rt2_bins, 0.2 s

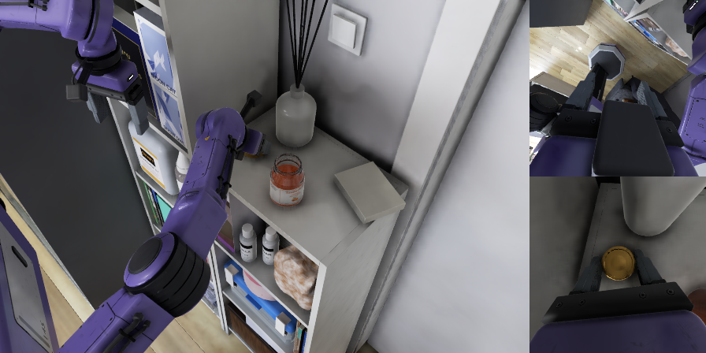R 640 189 21, 52 38 -77, 59 -81 0, 60. L 371 191 212, 0 0 -100, 64 -77 0, 78. Camera 311 -475 772, 31 57 -76, 88 -48 0

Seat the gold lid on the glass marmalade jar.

0 128 128 128 128 128 128 120 128 128 128 128 128 128 43
